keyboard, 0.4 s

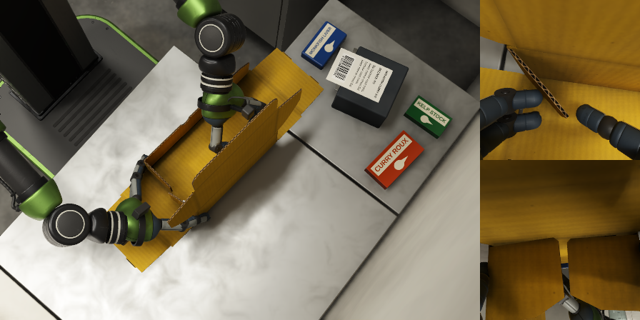R -122 1221 251, 56 56 61, -73 0 68, 126, tips 0 -79 143, 12 84 141, -12 88 138. L 21 1214 355, 43 80 -41, -66 -3 -75, 31, tips 0 24 130, 12 -24 131, -12 -24 131. Base. Camera 2030, 1 97 25, 100 -1 0

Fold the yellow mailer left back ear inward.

R> thumb 0 -1 0 index 0 -2 0 middle 0 1 0 L> a1 s22 e1 l1 x1
